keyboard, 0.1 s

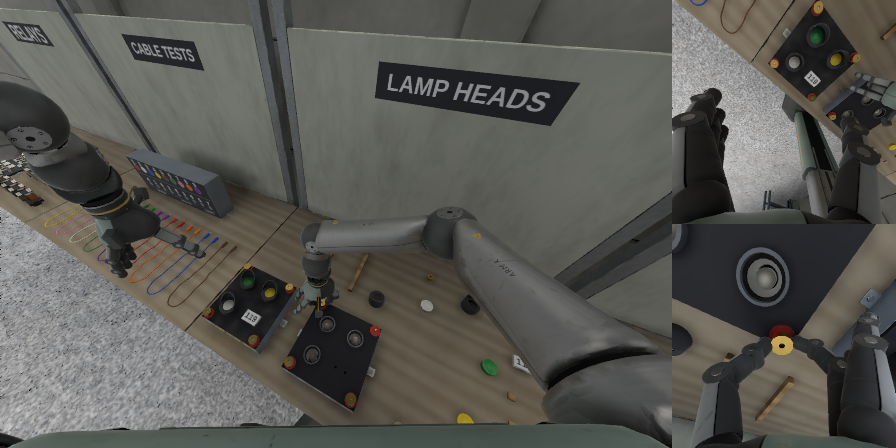R -49 716 323, 0 100 0, -99 0 -12, 19, tips 0 -22 145, 23 85 143, 0 16 147, -23 79 145. L -383 410 285, 0 100 -1, 98 0 18, 126, tips 0 76 145, 23 -74 147, 0 -74 147, -23 -74 147. Base. Camera 801, 0 73 69, 100 0 0

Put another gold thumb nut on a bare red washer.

R> r1 e12 x15
